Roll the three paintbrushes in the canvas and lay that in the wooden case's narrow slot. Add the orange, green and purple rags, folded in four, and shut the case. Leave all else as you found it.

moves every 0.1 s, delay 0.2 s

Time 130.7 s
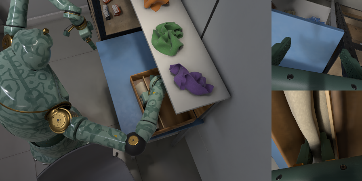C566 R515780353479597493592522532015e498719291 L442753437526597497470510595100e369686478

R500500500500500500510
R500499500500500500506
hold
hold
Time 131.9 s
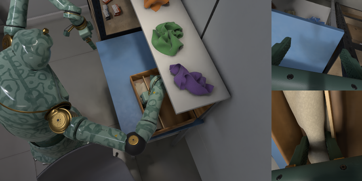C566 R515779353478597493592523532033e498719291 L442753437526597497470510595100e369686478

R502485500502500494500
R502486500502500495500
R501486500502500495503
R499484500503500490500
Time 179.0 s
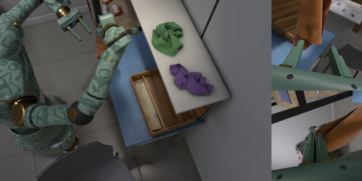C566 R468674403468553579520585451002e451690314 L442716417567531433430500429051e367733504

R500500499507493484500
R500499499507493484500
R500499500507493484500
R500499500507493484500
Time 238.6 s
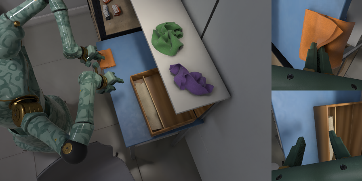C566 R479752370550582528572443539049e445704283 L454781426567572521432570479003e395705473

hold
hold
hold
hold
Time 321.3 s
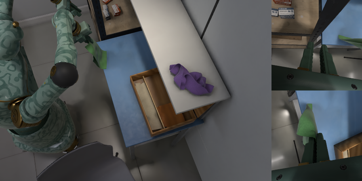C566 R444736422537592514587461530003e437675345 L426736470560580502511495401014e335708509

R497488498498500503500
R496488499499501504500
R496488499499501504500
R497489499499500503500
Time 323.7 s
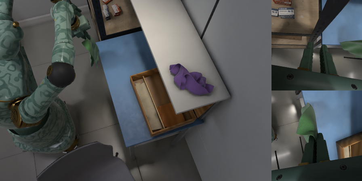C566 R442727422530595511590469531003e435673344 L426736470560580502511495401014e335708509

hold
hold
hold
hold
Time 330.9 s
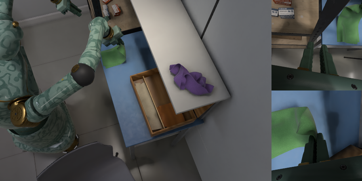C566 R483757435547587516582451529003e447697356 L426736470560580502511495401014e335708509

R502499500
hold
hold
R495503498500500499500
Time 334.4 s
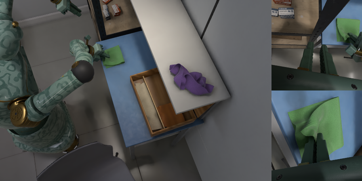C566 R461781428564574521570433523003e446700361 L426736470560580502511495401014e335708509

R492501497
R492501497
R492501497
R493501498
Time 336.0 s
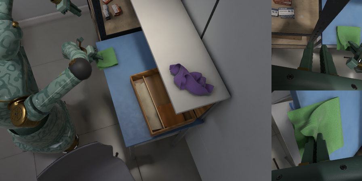C566 R451781425564574521570432523003e444698363 L426736470560580502511495401014e335708509

R498495499500500499500
R498493499500500498500
R498493499501500498510
R499495500501500498505
R499497500500500499497
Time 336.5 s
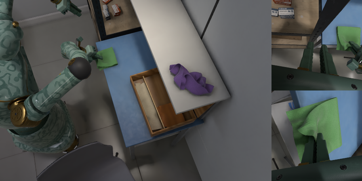C566 R451780425565573521569432523003e443697363 L426736470560580502511495401014e335708509

hold
R500499500500500500504
R500499500
R499499499
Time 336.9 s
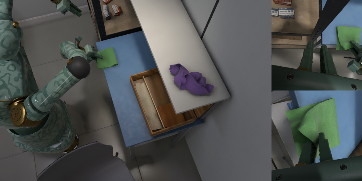C566 R451779425566572522568430523010e443696363 L426736470560580502511495401014e335708509

R495498498
R492498497
R489498497
R489498496500500500503
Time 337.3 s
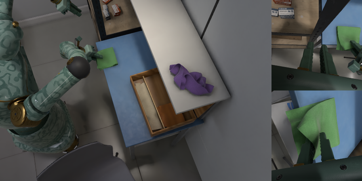C566 R450778425566572522568430522014e443695363 L426736470560580502511495401014e335708509

R489498496
R489498496
R490498497
R490498497
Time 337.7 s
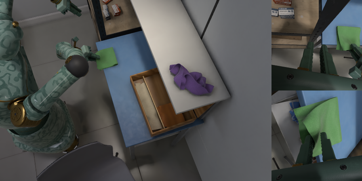C566 R446778424566572522568430522017e441694364 L426736470560580502511495401014e335708509

R489498496
R490498496
R494499498
R497500499
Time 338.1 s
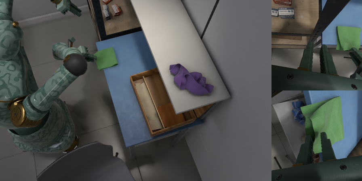C566 R441777422566572522568430523017e440693365 L426736470560580502511495401014e335708509

hold
hold
R502500500500500500516
R504501502500500500531
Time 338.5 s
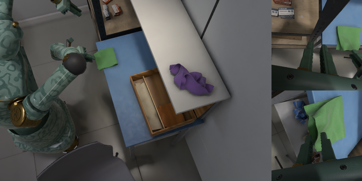C566 R440777422566572522568430522017e439693366 L426736470560580502511495401014e335708509

R505501502
R505501502500500500516
R506500502
R506501502500500500516
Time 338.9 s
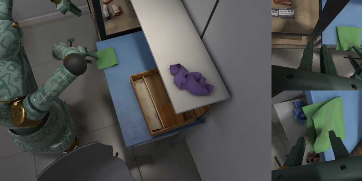C566 R442777423566572522568431523062e440693366 L426736470560580502511495401014e335708509

R505501502
R505502502500500500505
R509506503
R514510504500500500505
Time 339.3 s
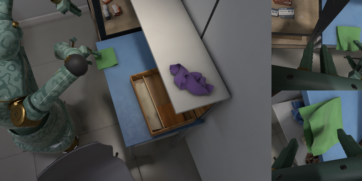C566 R444778424566572522568431523085e441694365 L426736470560580502511495401014e335708509

R517513505
R517513506501500500505
R517513505
R515510505
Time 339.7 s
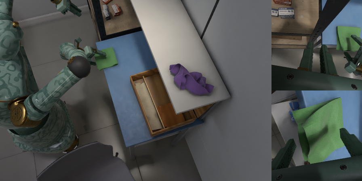C566 R450783425566572521569431523095e442698365 L426736470560580502511495401014e335708509

R510502502
R503493501
R500487500
R500486500
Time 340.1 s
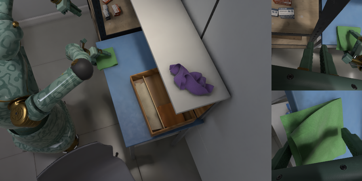C566 R456785427566572522569431522095e445702365 L426736470560580502511495401014e335708509

R501486500
R500487500
R500487500
R500487500
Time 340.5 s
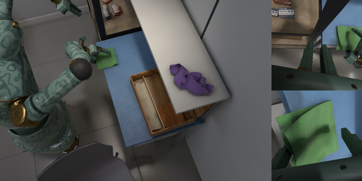C566 R456780427566572522569431522095e444698363 L426736470560580502511495401014e335708509

R500492499
hold
hold
hold
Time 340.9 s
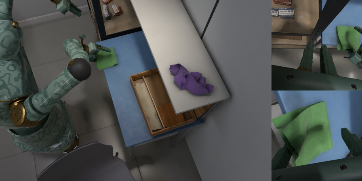C566 R456776427566572522569431522095e444696361 L426736470560580502511495401014e335708509

R498501500500500500486
R496502499500500500473
R495503498
R495504498500500499486
R495504498
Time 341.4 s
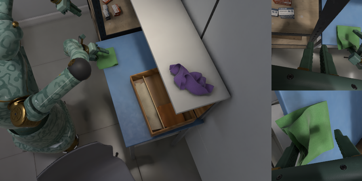C566 R455777427566572522569431522068e444696362 L426736470560580502511495401014e335708509

R495504498500500500487
R495503498
R495503498500500500486
R495504498
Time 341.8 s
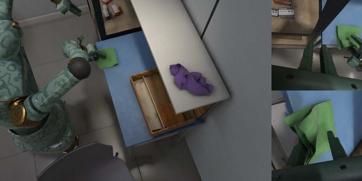C566 R453778426566572522568430522041e443697363 L426736470560580502511495401014e335708509

R495504498500500500486
R495504498
R495503498500500500493
R495503498500500500493
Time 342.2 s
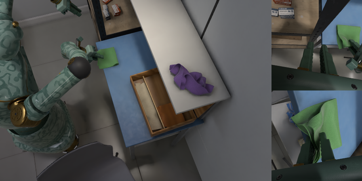C566 R451780426566572522568430522013e443697364 L426736470560580502511495401014e335708509

R496503498
R497502498
hold
R499501499499500500490
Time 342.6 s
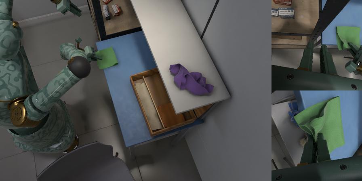C566 R450782425566572522568430522006e443698365 L426736470560580502511495401014e335708509

hold
hold
hold
R500500499
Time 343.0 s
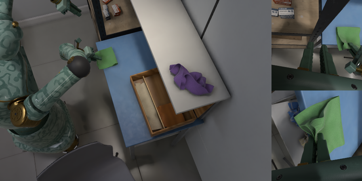C566 R449782425567571522567430522005e442698365 L426736470560580502511495401014e335708509

R502493498500499501500
R504484496
R505479494500499500500
R505478494500499499500
R505478495501499498500
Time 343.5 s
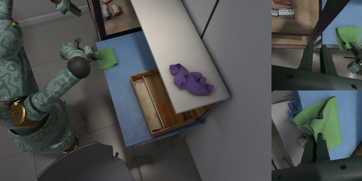C566 R450779424566572523568430523004e443696363 L426736470560580502511495401014e335708509

R505478495501499498500
R505478494
R506478494500499499500
R509478491500499498500e498484482
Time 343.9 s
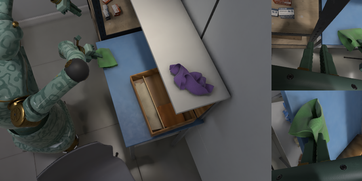C566 R452770422567570524566429523004e443690357 L426736470560580502510495401014e335708509

R513479487501500498500
R514479484501500498500
R514479484501500497500
R514478484
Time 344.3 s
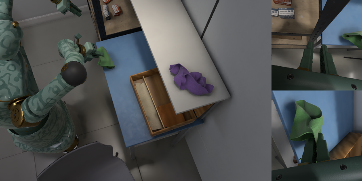C566 R456761418568569525564427523004e443684349 L426736470560580502510495401014e335708509

R514478484501500498500
R515479484501500497500
R516480483
R519482482500501497500e505501471
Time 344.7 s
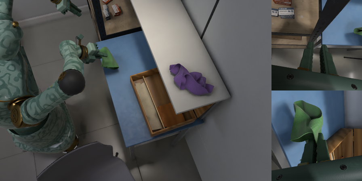C566 R462752412570566526562425523004e443680338 L426736470560580502510495401014e335708509

R522484481501500497500e507506469
R525486480501500497500e506506468
R526486479501500497500e506509468
R525486479501501497500e507512468
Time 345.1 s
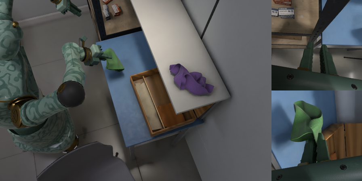C566 R470745404573563527559423522004e444679326 L426736470560580502511495401014e335708509

R525486479501501497500
R525486480501500496500
R526486480501500496500e503515471
R529491481e505519473
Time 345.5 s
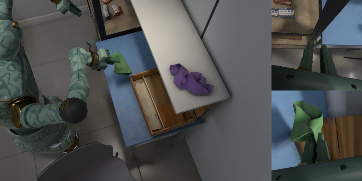C566 R480739395575560528557420521004e446683312 L426736470560580502510495401014e335708509

R534497482501500498500
R535499483
R535500482501500498500
R535499483501501498500
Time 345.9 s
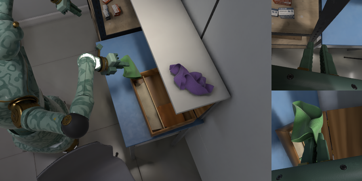C566 R493736388577557529553418520004e447690301 L426736470560580502510495401014e335708509

R535500483
R535500483501500498500
R535499483
R535499482501500498500
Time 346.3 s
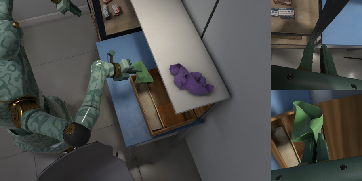C566 R507736380578555528552417519004e448696295 L426736470560580502510495401014e335708509

R533499484e501506496
R527502492500500499500
R521504501499500500500
R518507506499500501500
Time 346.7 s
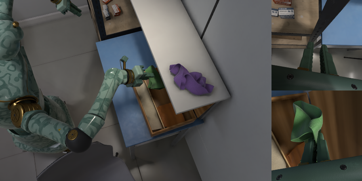C566 R522736373579554529551416518004e448700292 L426736470560580502511495401014e335708509

R517507506
R516506506500500501500
R517506506500500502500
R517506506
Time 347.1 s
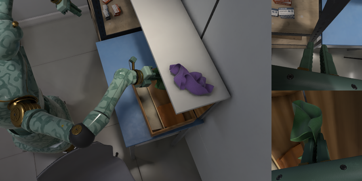C566 R531739374578555529552416519004e451702297 L426736470560580502511495401014e335708509

R516507505499500501500
R510503503
R503500501
hold
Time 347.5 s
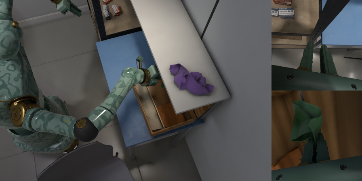C566 R538742377577557528554418520004e454703303 L426736470560580502511495401014e335708509

R499499499
hold
hold
hold
